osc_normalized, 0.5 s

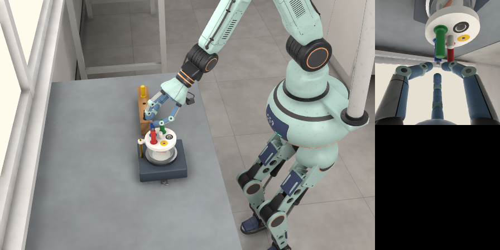R 546 -2 199, 75 12 -65, 18 91 37, 20, tips 0 -20 146, 16 9 146, -14 8 145. Base. Camera 866 1035 1109, -30 -69 -66, -92 39 0

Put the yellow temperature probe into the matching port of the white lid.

[-0.113, -0.517, 0.021, 0.000, -0.034, -0.266, 0.65, 0.000, -0.007, 0.007, 0.011, 0.009, 0.003, -0.013, 0.008, 0.006, 0.000, 0.000, 0.000]
